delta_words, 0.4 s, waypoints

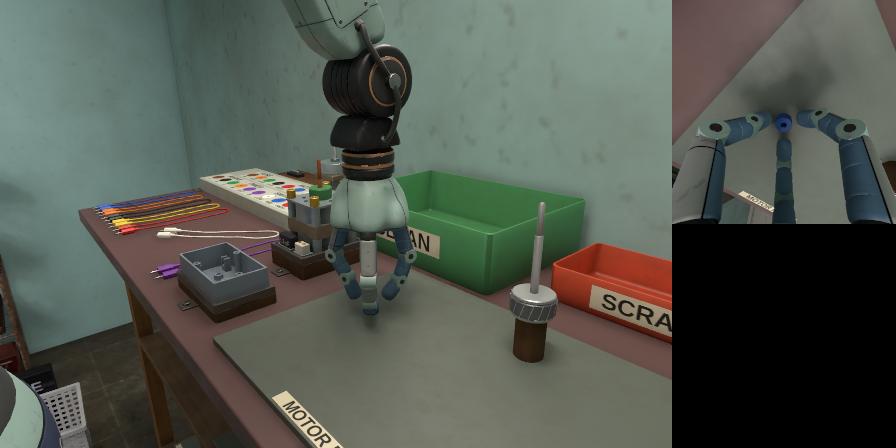R 31 266 527, 0 100 -1, 81 0 -59, 31, tips 0 -23 146, 21 12 146, -21 12 146. Base. Camera 300, -1 31 95, 100 5 0

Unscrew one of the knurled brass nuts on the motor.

R left 1 up 84 away 4 cw 1 close 6t500504500i496499499m503498499
